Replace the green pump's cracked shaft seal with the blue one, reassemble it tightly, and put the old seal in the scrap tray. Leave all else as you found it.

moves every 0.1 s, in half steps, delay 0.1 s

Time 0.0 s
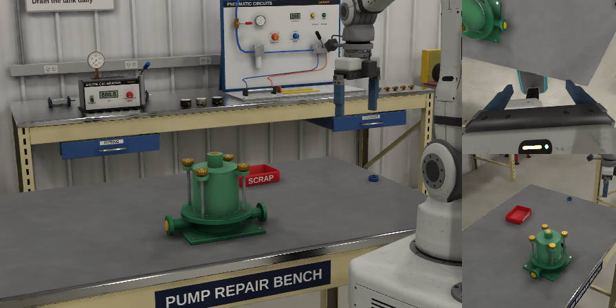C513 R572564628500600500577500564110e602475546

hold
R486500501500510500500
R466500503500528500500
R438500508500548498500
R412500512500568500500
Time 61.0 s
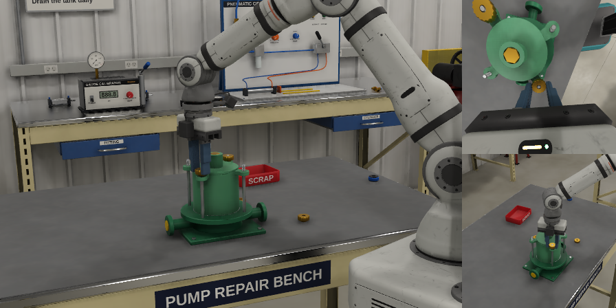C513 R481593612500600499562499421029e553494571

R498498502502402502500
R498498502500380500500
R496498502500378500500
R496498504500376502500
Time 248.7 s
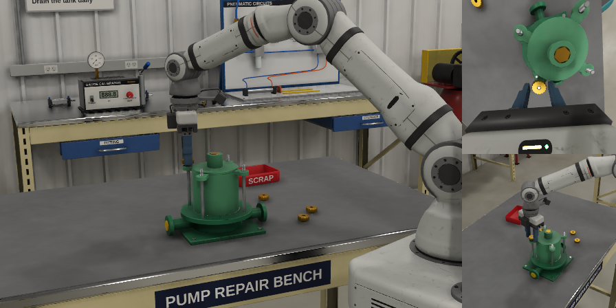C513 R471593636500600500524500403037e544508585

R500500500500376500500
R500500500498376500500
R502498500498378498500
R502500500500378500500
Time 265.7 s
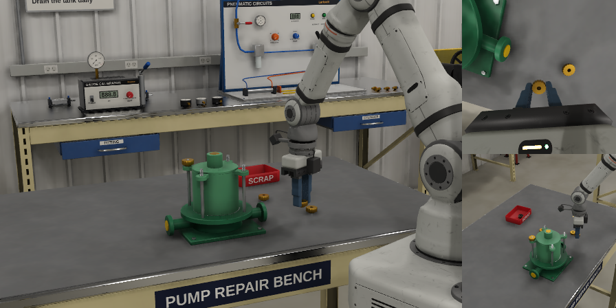C513 R541620639500600500559500581028e574492588

R461416482498392500500
R459418480498392498500
R455420482500392500500
R455422480500390500500
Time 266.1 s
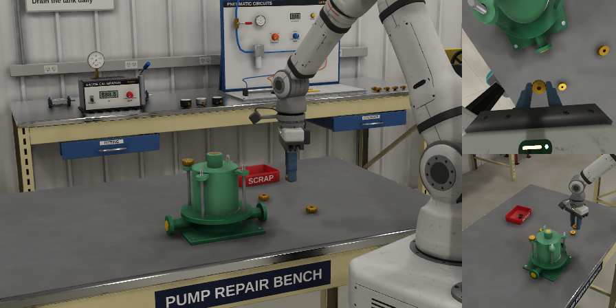C513 R534603635500600500486500599028e577486578

R453426478500390500500
R449432476500392500500
R445442474498392500500
R441450472498392500500
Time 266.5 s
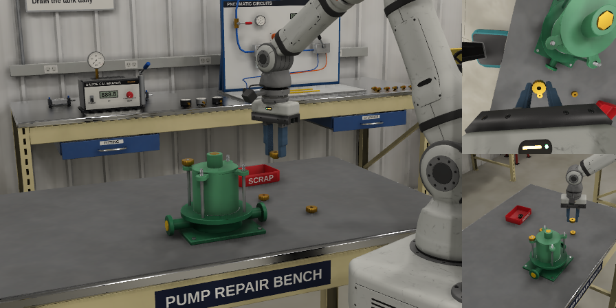C513 R524587630500600501419500559028e578483571

R433464471500392500500
R431480469500392500500
R443506474498400500500
R463528483498414500500
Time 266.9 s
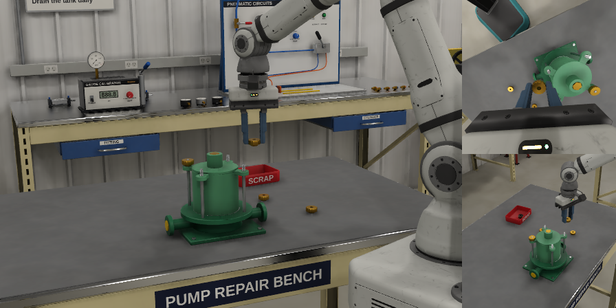C513 R509579623500600500403501475028e572484568

R482544493500446500500
R494546496500476502500
R500540498
R502528500
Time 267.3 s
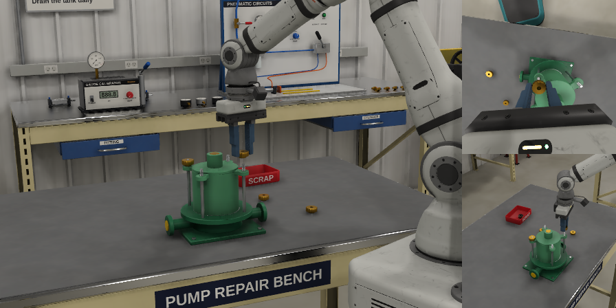C513 R505587621500600500417500445028e569486570

hold
R502508500
hold
hold
R502502500500500498500
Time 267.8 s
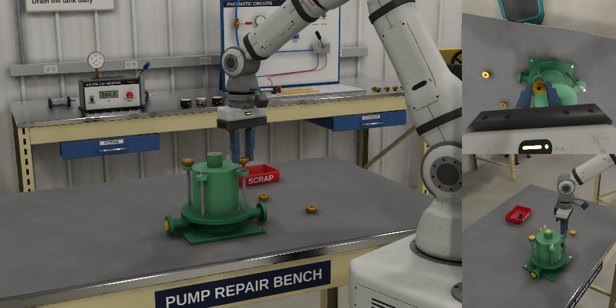C513 R505590621500600500417500445028e568486571

R502496500
R502500500
R502506498
R502508498
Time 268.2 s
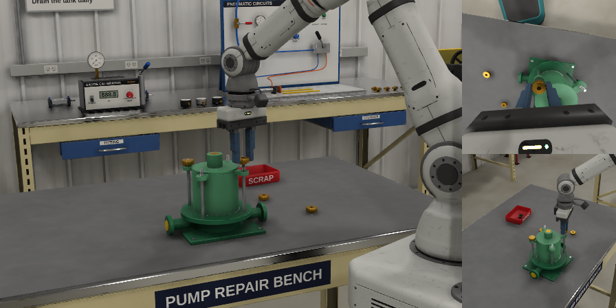C513 R505590621500600500417500445028e568486571

R500504500
hold
hold
R500504500
R500510500
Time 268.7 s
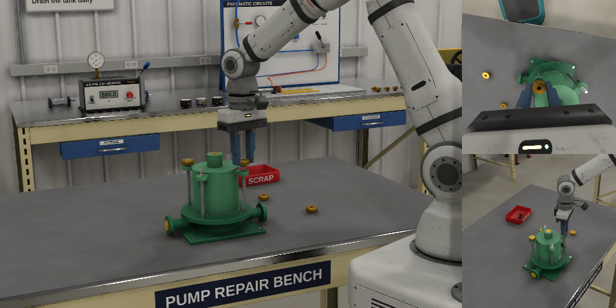C513 R505591621500600500417500445028e568486571

R500512500
R500508500500508500500
R500502500500548502500
R500502500500592500500
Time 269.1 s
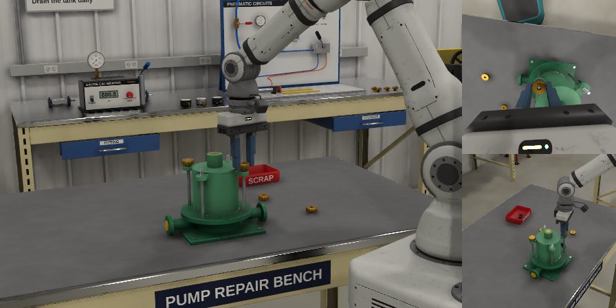C513 R506593621500600500414500449028e567487572

R500502500500616500500
R500502500500622500500
R500502500502622500500
R500502500502622500500
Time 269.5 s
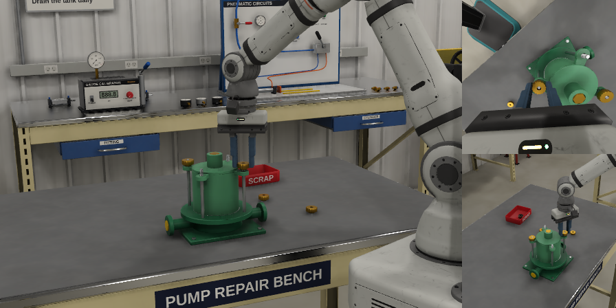C513 R506593621500600500404500528028e567487572

R500502500500622500500
R500500500500622502500
R500500500500622500500
R500500500500620500500
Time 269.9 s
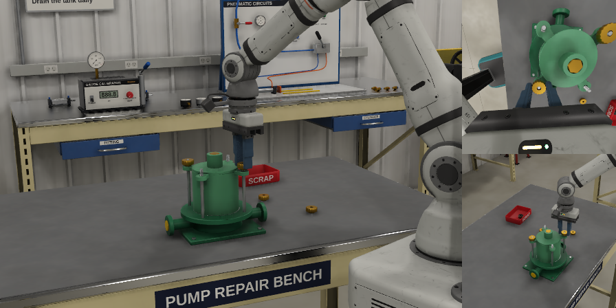C513 R506593621500600500471500596028e567487572

R500500500502620500500
R500500500502620500500
R500500500502620500500
R500500500502620500500
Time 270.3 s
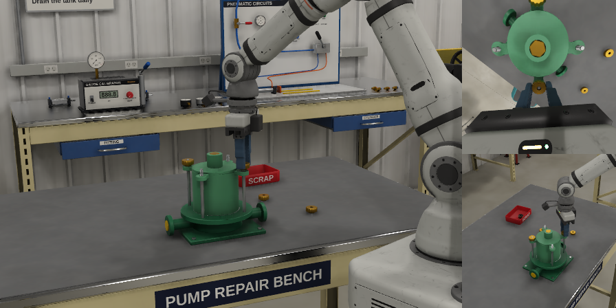C513 R506593621500600500545500589028e567487572

R500500500502622500500
R500500500502622500500
R500500500502620500500
R500500500500620500500
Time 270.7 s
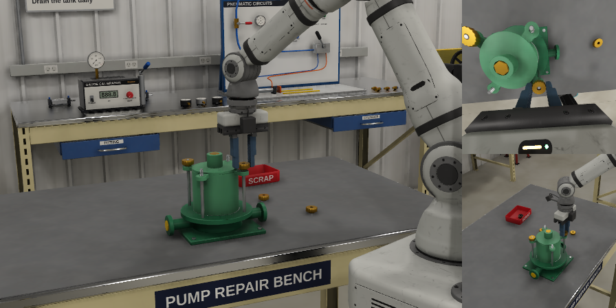C513 R506593621500600500599500512028e567487572

R500498500500620500500
R500498500502620500500
R500498500500620500500
R500498500500620500500
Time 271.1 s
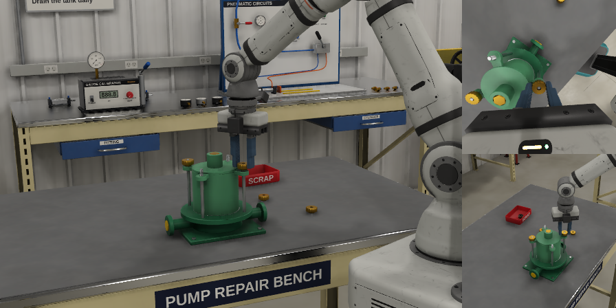C513 R506593621500600500573500432028e567487572

R500498500500620500500
R500498500500620500500
R500498500502620500500
R500498500502614500510
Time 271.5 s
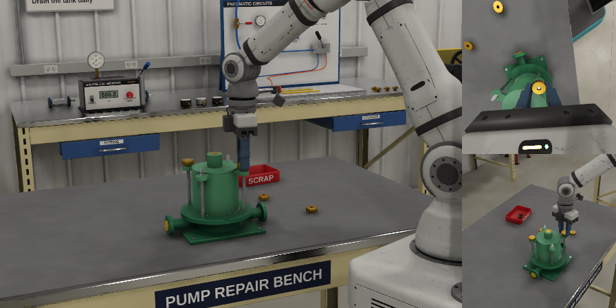C513 R506593621500600500506500400028e567487572

R500498500500574500509
hold
hold
R500500500502492500500
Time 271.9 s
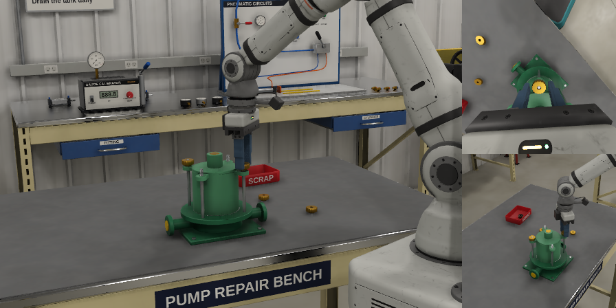C513 R505593621500600500463500407037e567487572

R500500498500450500500
R500500498500404500500
R500500500500382500500
R500500500500378500500
